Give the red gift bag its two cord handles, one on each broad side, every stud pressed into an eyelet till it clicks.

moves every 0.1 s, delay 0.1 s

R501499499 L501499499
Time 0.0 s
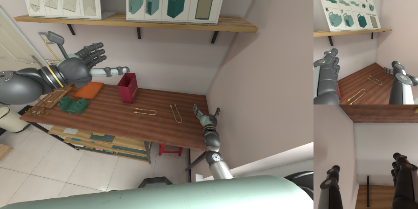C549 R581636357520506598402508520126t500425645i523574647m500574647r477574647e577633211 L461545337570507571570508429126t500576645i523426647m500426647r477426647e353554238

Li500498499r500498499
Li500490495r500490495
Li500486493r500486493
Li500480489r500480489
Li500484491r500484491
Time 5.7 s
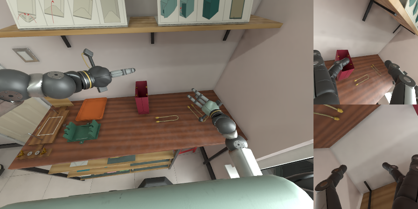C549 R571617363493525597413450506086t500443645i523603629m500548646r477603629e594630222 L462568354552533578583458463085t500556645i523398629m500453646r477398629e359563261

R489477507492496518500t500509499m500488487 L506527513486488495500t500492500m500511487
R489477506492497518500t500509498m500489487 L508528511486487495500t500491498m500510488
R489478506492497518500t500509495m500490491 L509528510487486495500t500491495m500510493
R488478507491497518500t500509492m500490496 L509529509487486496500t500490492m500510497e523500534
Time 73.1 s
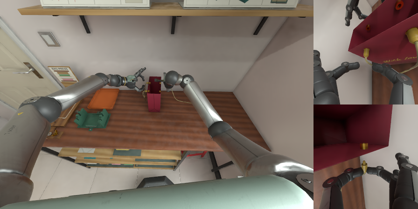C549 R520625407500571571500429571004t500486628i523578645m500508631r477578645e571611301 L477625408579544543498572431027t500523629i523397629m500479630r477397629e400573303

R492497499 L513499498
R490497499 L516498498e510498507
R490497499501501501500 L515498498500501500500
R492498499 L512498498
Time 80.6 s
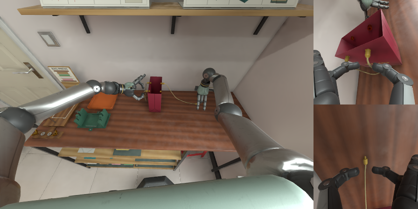C549 R583655392499600493488493401026t500477629i523603629m500521631r477600631e576593313 L478625387578547540498567426027t500523629i523397629m500479631r477397629e383573292

hold
R499498497500499500500
hold
R498503498500501500500
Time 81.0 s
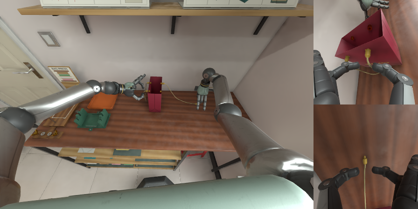C549 R583655391499600493488493401026t500477629i523603629m500521631r477600631e575593313 L478625387578547540498567426027t500523629i523397629m500479631r477397629e383573292

R496511498500503500500
R495520497500503500500
R495525497500503500500
R496524497500503500500
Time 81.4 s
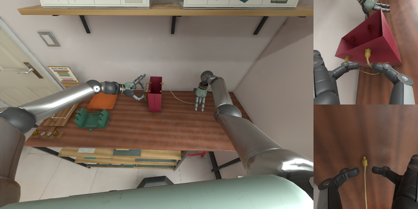C549 R581661391499600493485492401026t500477629i523603629m500521631r477600631e576594312 L478625387578547540498567426027t500523629i523397629m500479631r477397629e383573292

R499516497
R500509497
R500504497
R500503496500500500500t500499502
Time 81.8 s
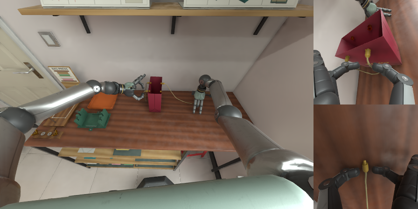C549 R581667392499600493483493402025t500478627i523603629m500521631r477600631e576595312 L478625387578547540498567426027t500523629i523397629m500479631r477397629e383573292

hold
Rt500498503
hold
Rt500501502m500496500r500502498
R501502497t500503502m500495500
R501501497m500495500
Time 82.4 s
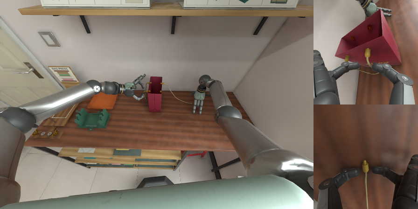C549 R581667392499600494483494402024t500478627i523603629m500521631r477600631e576596311 L478625387579547540498567426027t500523629i523397629m500479631r477397629e383573292

Rt500503502m500495500
Rt500502501m500495500
Rt500502501m500495500
Rt500503501m500495500
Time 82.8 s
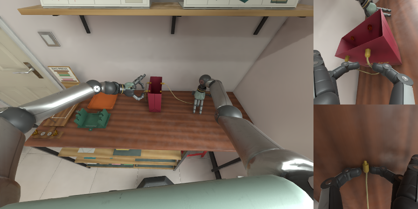C549 R581667392499600494483494402015t500482628i523603629m500514631r477600632e576595311 L478625387578547540498567426027t500523629i523397629m500479631r477397629e383573292

Rt500503501m500495500
Rt500503501m500495500
Rt500499500m500498498
Rt500501499i500497502m500495496r500500499
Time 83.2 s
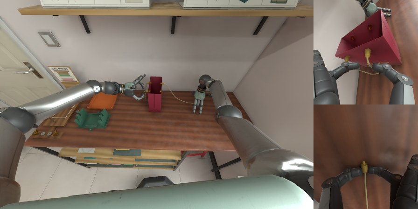C549 R581667392499600494483494402009t500484628i523603629m500511631r477600632e576595311 L478625387578547540498567426027t500523629i523397629m500479631r477397629e383573292

Ri500494505r500497503
R499500497t500503500i500492506m500494498r500495504
R499497497i500495504m500495498r500496503
R499493497i500497502r500496503
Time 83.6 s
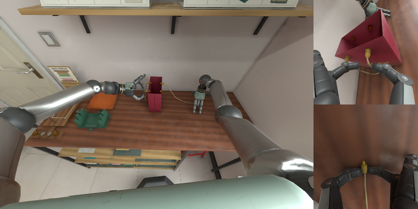C549 R581667392499600493483493402008t500484627i523595636m500510630r477596635e576595311 L478625387578547540498567426027t500523629i523397629m500479631r477397629e383573292

R499489497r500496503
R500487498
R499486498
R499488498
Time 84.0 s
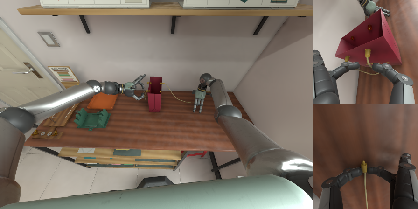C549 R581664392499600493483493402008t500484629i523588640m500510631r477592638e576595311 L478625387578547540498567426027t500523629i523397629m500479631r477397629e383573292

hold
hold
hold
hold
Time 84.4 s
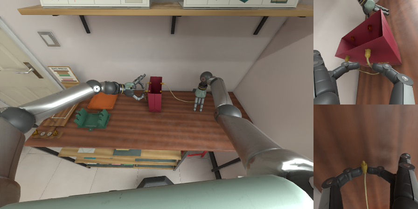C549 R581661392499600493483493402008t500484629i523588641m500510631r477591639e576595312 L478625387578547540498567426027t500523629i523397629m500479631r477397629e383573292

R500498497500516499500t500504497m500493496r500501499
R500498497500532497500t500510495i500505496m500485491r500502498
R499499497499542496500t500515490i500504497m500477483r500502499e491513494
R499499498499547496500t500516490i500503498m500476482r500497502
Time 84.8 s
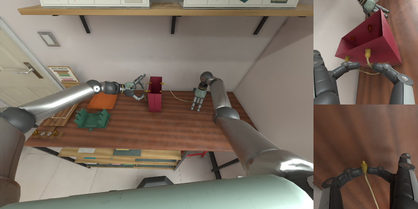C549 R581661391499600493453493412006t500485628i523588641m500509630r477591638e574597311 L478625387578547540498567426027t500523629i523397629m500479631r477397629e383573292

R499499498500549496500t500516490i500502499m500475482r500494504
R499499498500550496500r500495503
R500499498500549496500i500501499r500497502
R500499498500549496500t500516490r500497501
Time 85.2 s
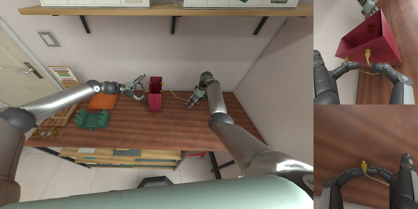C549 R581661391499600493406496467005t500486628i523589640m500508630r477587641e570603307 L478625387578547540498567426027t500523629i523397629m500479631r477397629e383573292

R499499499500549496500
R499499498499549496500i500497502m500475481r500498501
R500499498499549496500i500496503m500474480r500496502
R500499499500549496500t500516490r500495502
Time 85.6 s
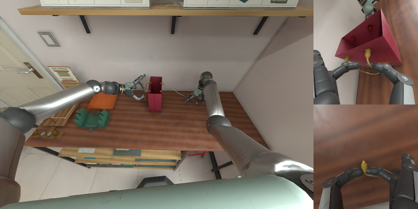C549 R581661391499600493408502539005t500486628i523588640m500508631r477584642e569606306 L478625387578547540498567426027t500523629i523397629m500479631r477397629e383573292

R500499499500545496500i500499500r500496502
R498497498501537497500i500502498r500496501
R488490496506527499500
R475481494512516500500
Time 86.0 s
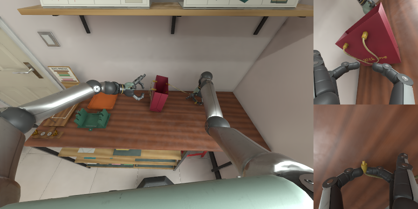C549 R580660391499600495449504586005t500486628i523584643m500508630r477579644e567607305 L478625387578547540498567426027t500523629i523397629m500479631r477397629e383573292

R464474492516511501500
R459471491517510501500
R457470491516510502500
R457470492516510502500
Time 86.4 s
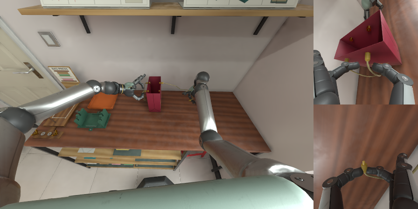C549 R565649389499598518465482592005t500486628i523583643m500508630r477578645e561620294 L478625387579547540498567426027t500523629i523397629m500479631r477397629e383573292

R458471493516510503500
R459471493516510504500
R459471492515510505500e504506490
R459472492516510505500
